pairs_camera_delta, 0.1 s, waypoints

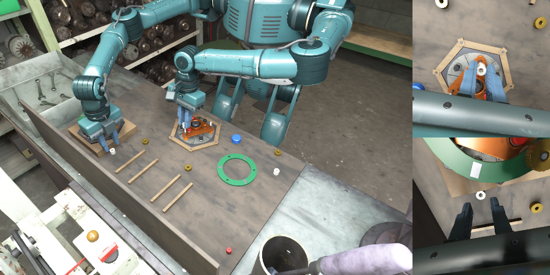R -297 20 809, 0 69 72, 63 -56 54, 29. L -69 -47 824, -10 78 62, -78 -45 44, 15. Base. Camera 650, 0 -70 -71

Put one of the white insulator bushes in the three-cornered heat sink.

R: position x=+0 y=+0 z=-1 | L: position x=+0 y=+7 z=+6 rotation rx=+0.1 ry=+0.0 rz=-0.6 grip=-15 | base forward=+0 left=+0 turn_left=+0.0
